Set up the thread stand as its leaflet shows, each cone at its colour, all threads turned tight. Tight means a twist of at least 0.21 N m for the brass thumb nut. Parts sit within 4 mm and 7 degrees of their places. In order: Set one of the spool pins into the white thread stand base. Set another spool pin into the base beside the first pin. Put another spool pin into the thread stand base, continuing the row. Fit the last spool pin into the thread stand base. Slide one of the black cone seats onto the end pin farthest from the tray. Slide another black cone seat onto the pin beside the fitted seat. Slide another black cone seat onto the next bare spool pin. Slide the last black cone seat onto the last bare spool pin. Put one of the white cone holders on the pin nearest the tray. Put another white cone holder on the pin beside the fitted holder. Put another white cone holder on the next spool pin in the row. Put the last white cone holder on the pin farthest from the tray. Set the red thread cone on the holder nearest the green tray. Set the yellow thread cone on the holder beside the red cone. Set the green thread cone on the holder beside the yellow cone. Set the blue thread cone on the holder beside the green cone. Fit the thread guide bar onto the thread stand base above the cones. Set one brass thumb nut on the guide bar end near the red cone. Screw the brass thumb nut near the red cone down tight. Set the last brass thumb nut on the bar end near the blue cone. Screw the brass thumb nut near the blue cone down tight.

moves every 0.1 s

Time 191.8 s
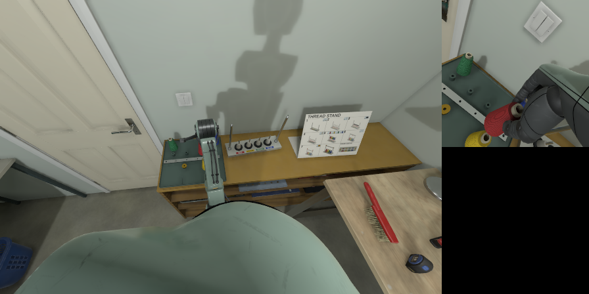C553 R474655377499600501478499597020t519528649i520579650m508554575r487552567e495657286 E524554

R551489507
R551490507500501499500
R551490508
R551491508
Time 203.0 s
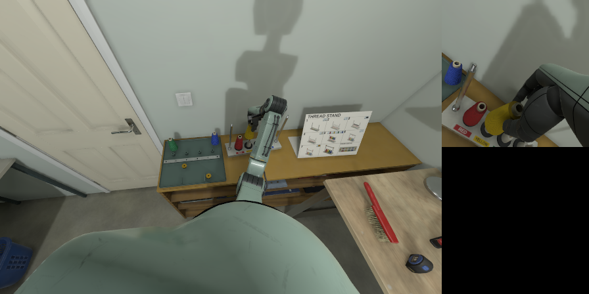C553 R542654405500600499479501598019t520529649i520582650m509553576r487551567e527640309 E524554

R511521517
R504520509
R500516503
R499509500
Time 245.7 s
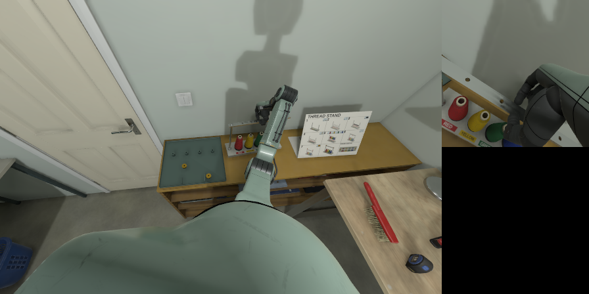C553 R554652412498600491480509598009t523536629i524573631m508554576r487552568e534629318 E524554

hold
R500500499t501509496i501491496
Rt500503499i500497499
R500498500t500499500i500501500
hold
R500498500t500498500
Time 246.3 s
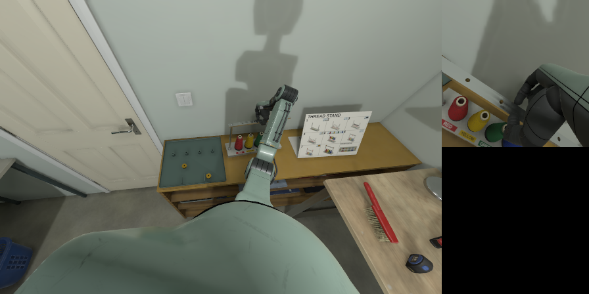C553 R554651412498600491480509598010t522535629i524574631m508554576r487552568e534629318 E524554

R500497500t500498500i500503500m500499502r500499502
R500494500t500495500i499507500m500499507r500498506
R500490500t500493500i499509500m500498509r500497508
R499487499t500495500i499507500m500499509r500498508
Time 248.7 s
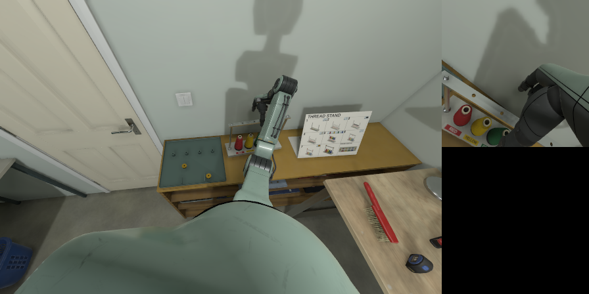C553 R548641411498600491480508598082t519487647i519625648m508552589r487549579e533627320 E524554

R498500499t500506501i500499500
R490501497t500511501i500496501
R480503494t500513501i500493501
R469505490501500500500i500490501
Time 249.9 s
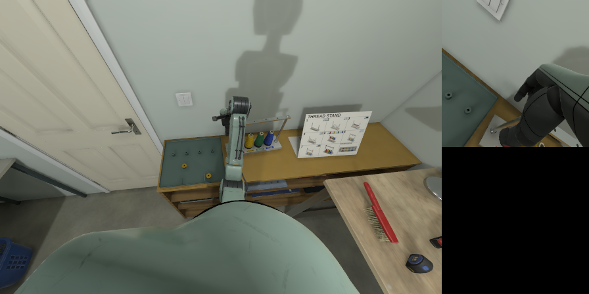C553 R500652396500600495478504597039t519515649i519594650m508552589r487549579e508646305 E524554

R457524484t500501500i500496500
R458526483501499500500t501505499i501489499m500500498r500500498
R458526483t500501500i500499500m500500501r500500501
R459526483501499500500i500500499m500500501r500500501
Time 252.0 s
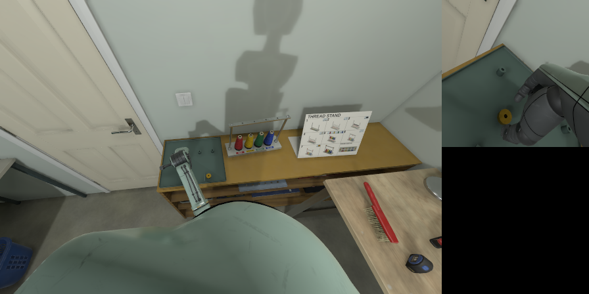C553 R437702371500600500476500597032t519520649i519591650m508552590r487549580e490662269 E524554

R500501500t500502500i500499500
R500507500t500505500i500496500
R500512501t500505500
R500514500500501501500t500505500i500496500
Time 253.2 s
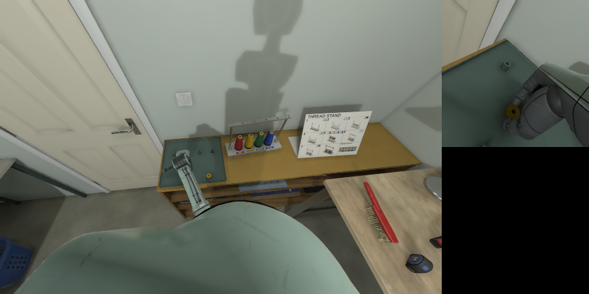C553 R437710371500600500476500597015t520532649i520580651m508552590r487549580e490662268 E524554

Rt500503499i500496499
Rt500509497i501492497m500500497r500500497
Rt501515496i502489496m500499496r500500496
R500497500
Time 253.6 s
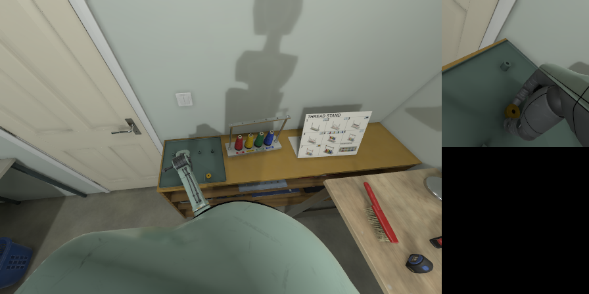C553 R437710371500600500476500597013t520533648i520579650m508552587r487549577e490662268 E524554

R500493500i502488497m500500496r500500497
R500488500m500500496r500500497
R500485500m500500496r500500497
R500484500m500500496r500500497
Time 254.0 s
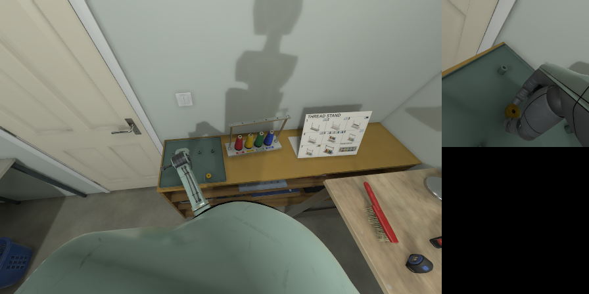C553 R437705371500600500476500597013t520533648i521579650m508552582r487549573e490662268 E524554

R500485500m500500496r500501497
R500487500
R500491500m500500497r500501497
R500495500
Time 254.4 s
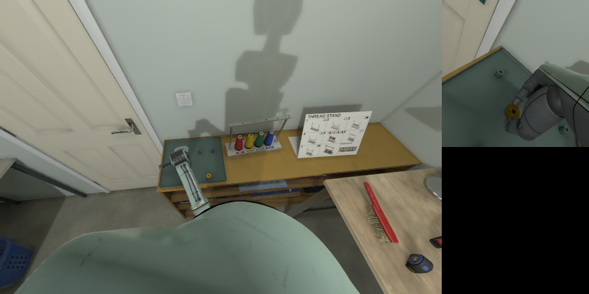C553 R437700371500600500476500597013t520533648i521579650m508552578r487550570e490662269 E524554

Rm500501498r500501497
hold
hold
R508492503m500501499r500501499
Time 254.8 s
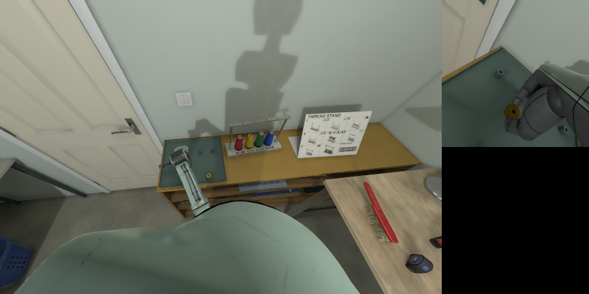C553 R438699371500600500476500597013t520533648i521579650m508553577r487551568e490662269 E524554

R517484507
R525475510
R531470513500501500500
R535466515
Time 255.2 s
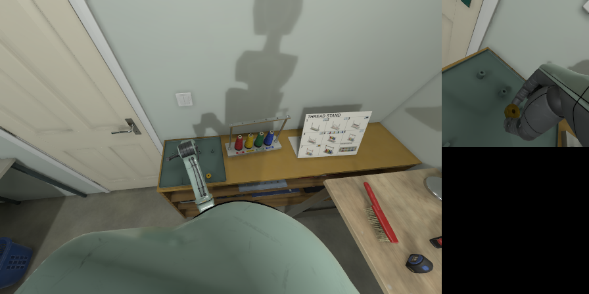C553 R449688376499600500477499597014t520533648i521579650m508554576r487552567e491661272 E524554

R537464515
R538463516501501500500
R538463516
R538463516
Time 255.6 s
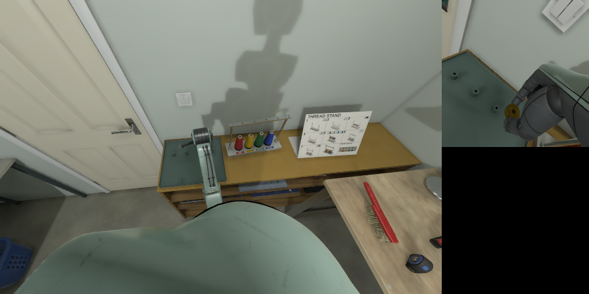C553 R466671383499600501478498597014t520533648i521579650m508554576r487552567e494659281 E524554

R538463516
R538464516501501500500
R538464516
R538463515
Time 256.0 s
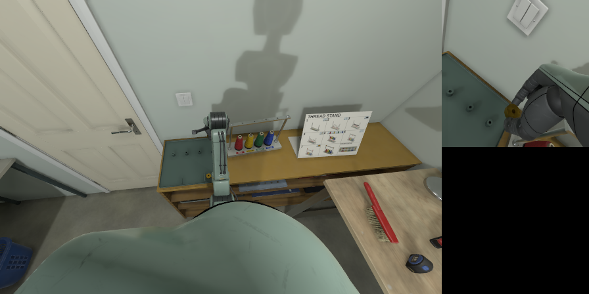C553 R483655390498600502478497598014t520533648i521579650m508554576r487552567e499654293 E524554

R538463516500501500500
R538465516
R538466516501501500500
R537469515
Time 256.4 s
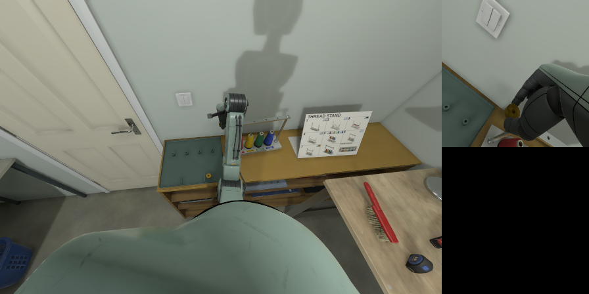C553 R500640398498600504480496598014t520533648i521579650m508554576r487552567e506646306 E524554

R535475514
R530487512
R522500509
R512508506501501499500
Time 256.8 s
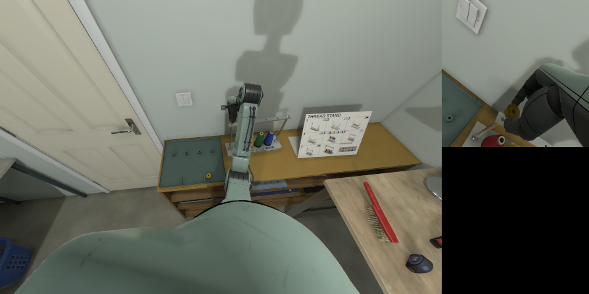C553 R512636402498600503480496598014t520533648i521579650m508554576r487552567e513640312 E524554

R503511502
R499508499
hold
R500500500
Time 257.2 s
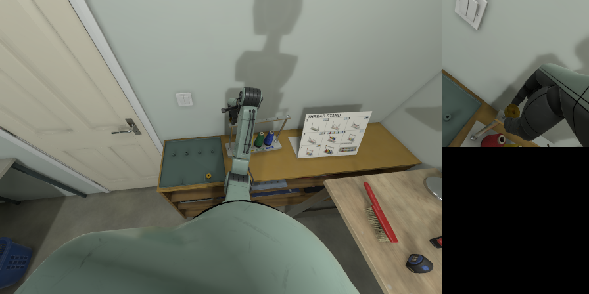C553 R512638403499600504480496598014t520533648i521579650m508554576r487552567e514642311 E524554

hold
hold
R500502500
R500504500499500500500
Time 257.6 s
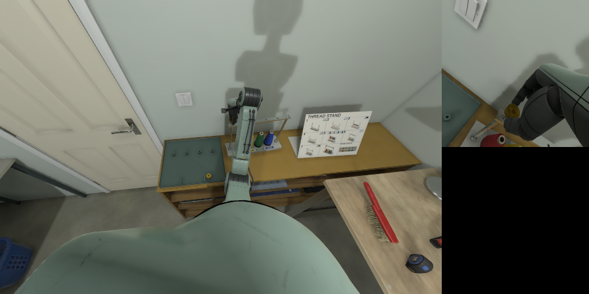C553 R512639403499600504480496598014t520533648i521579650m508554576r487552567e513642310 E524554

R500505500
R500504501500500499500
R500504500
R500504500
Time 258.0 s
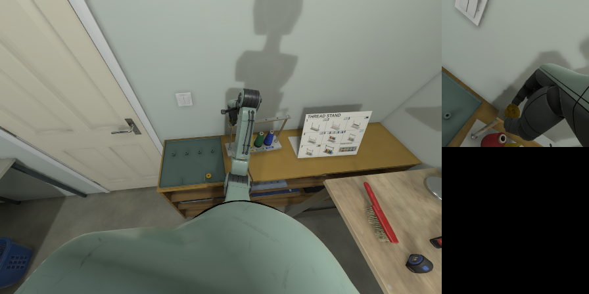C553 R512641403500600503480497598014t520533648i521579650m508554576r487552567e513643310 E524554

R500504500
R500504500
R500504500
R500505500
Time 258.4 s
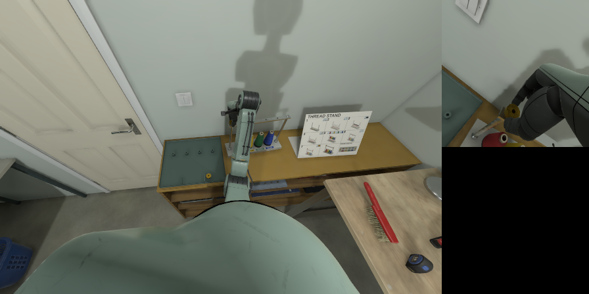C553 R512643403500600503480497598014t520533648i521579650m508554576r487552567e513643309 E524554

R500505500
R500504499
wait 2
Rt501507498i501493498m500500501r500500501
R500502500t500499500i500501500m500500502r500499502
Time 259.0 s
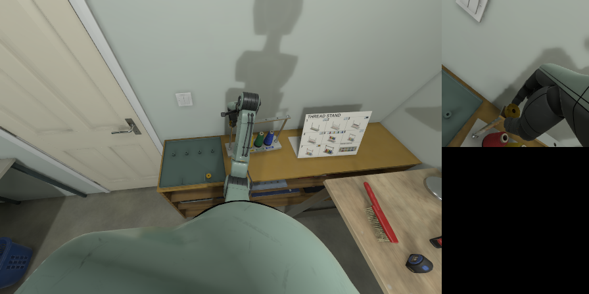C553 R512644403500600504480496598013t520534648i521579650m508554576r487552567e513644308 E524554

Rt499495500i500505500m500500503r500499503
Rt495496500i505504500m500500503r500499503
Rt488500500i512500500m500500503
Rt483506500i517494500m500500503r500500502
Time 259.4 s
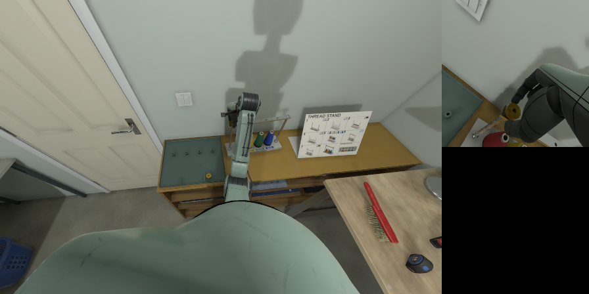C553 R512645403500600503480497598019t515530648i526583650m508554580r487550571e513644308 E524554

Rt483510500i515491500r500500502
Rt491510500i508491500m500500502
Rt501510500i500491499
Rt508510499i495490498r500500501
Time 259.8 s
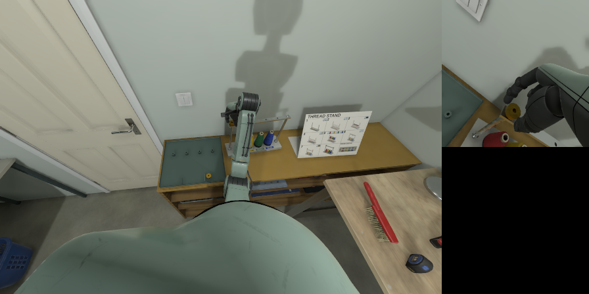C553 R512645403500600503480497598003t500541648i540573650m508553582r487550572e513644308 E524554

Rt509507500i494492498m500500501
R500500500t508505500
Rt508504500i495495499r500500501
Rt510504499i494496498m500500501
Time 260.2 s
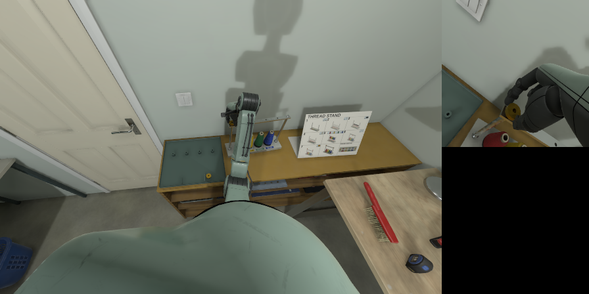C553 R512645403500600504480496598002t503541648i536572650m508553583r487550573e513644308 E524554

Rt512503499i493496498
Rt513504498i492496497
Rt513505498i491495497
Rt513506498i492494498
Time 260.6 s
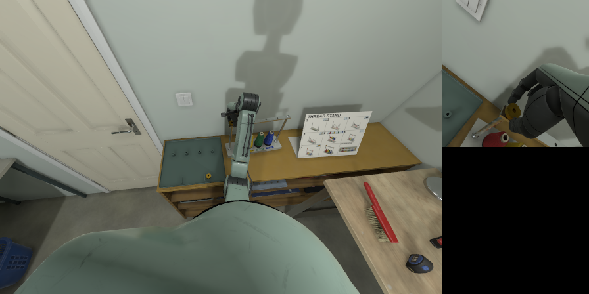C553 R512645403500600503480496598011t511536648i528578650m508553584r487550574e513644308 E524554

Rt512508498i494492498
Rt506500500i496500500
Rt503498500i498502500
Rt501495500i499505500
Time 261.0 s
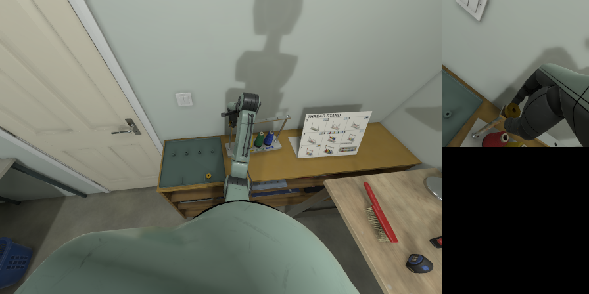C553 R512645403500600504480496598015t519533649i521581650m508553584r487550574e513644308 E524554

Rt498497500i502504500
Rt491499500i509501500
Rt484505500i515495500
Rt483509499i517491499
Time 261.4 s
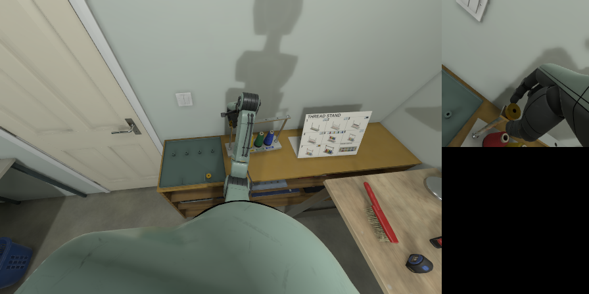C553 R512645403500600504480496598018t511531649i529583651m508553584r487550574e513644308 E524554

Rt488510499i511490499
Rt497510499i503491499
Rt505510500i496491499
Rt508510500i494491499
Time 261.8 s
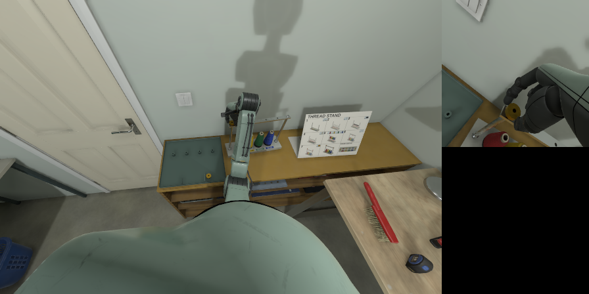C553 R512645403500600503480496598001t501542648i539571650m508553584r487550574e513644308 E524554

Rt508505500i495494499
Rt508504500i495495498
Rt510503499i495495497
Rt511503499i493496497
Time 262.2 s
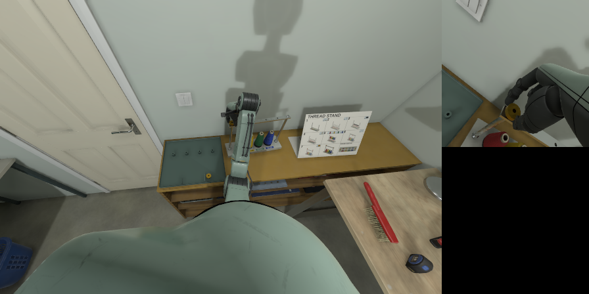C553 R512645403500600504480496598003t503541648i535573650m508553584r487550574e513644308 E524554

Rt512503499i492496498
Rt513504498i491496498
Rt513506498i492494498
Rt512507498i493493498
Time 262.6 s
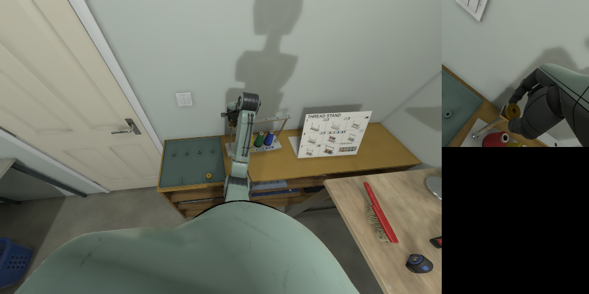C553 R512645403500600503480497598012t512535648i526578650m508553584r487550574e513644308 E524554

Rt510508498
Rt504499500i497502500
Rt502496500i499504500
Rt500496500i501505500
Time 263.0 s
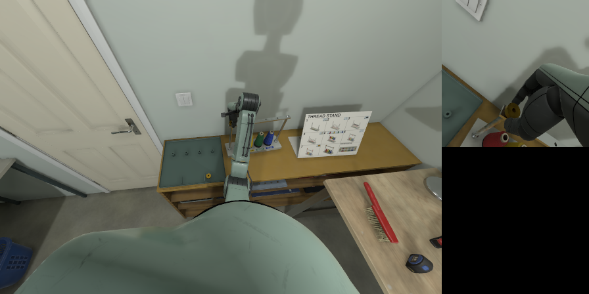C553 R512645403500600504480496598016t519532648i521581650m508553584r487550574e513644308 E524554

Rt494498500i506502500
Rt487502500i513498500
Rt482507500i517493500
Rt485509500i515491500
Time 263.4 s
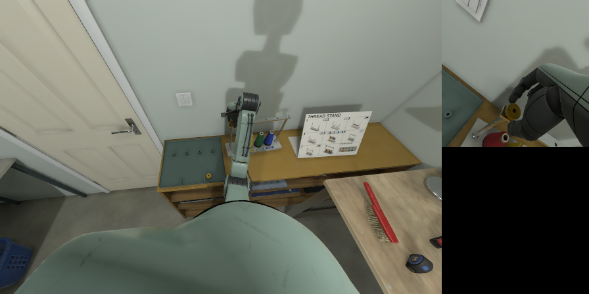C553 R512645403500600503480496598016t507532649i533581650m508553584r487550574e513644308 E524554

Rt493510499i506491499
Rt502510499i498490498
Rt508510499i494490498
Rt509506500i495493499
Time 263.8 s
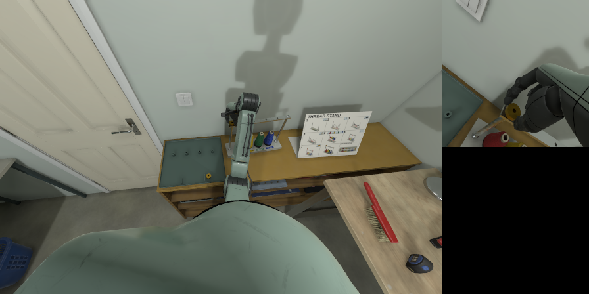C553 R512645403500600503480497598001t501542648i538571650m508553584r487550574e513644308 E524554

Ri495495499
Rt509504500i495495498
Rt510503499i493496497
Rt512503499i492496498
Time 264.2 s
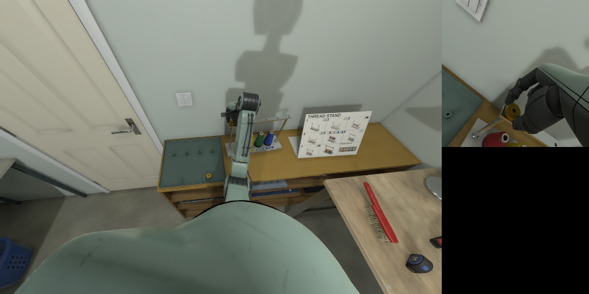C553 R512645403499600504480496598004t504540648i535574650m508553584r487550574e513644308 E524554

Rt513504498i491496497
Rt513505498i492494498
Rt512507498i493493498
Rt510508498i495492498
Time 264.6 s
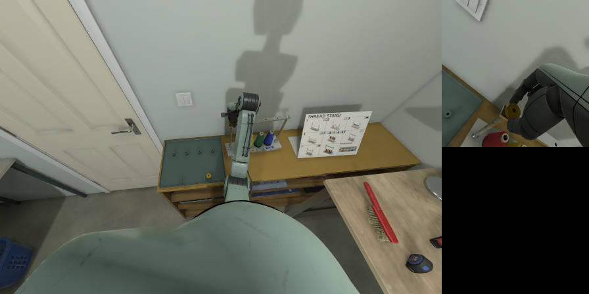C553 R512645403500600503480497598012t515535648i524579650m508553584r487550574e513644308 E524554

Rt505499500i496501500
Rt503497500i499503500
Rt501495500i499505500
Rt497497500i503503500
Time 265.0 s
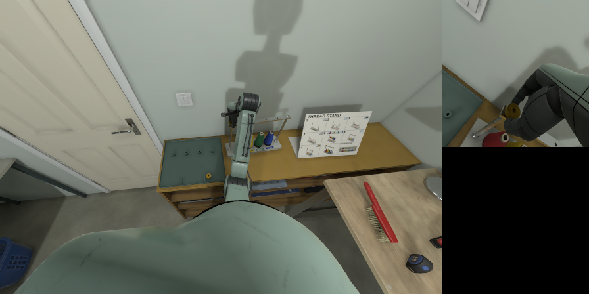C553 R512645403500600504480496598017t519531649i521582650m508553584r487550574e513644308 E524554

R500500500t489500500i510500500
Rt483506500i516495500
Rt483510500i516491500
Rt491510499i510491499
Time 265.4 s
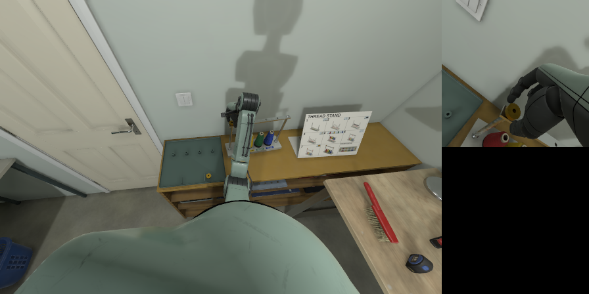C553 R512645403500600503480496598013t503534649i536579651m508553584r487550574e513644308 E524554

Rt500510499i502491499
Rt506510499i495490498
Rt508509499i494491498
Rt508505500i495494498
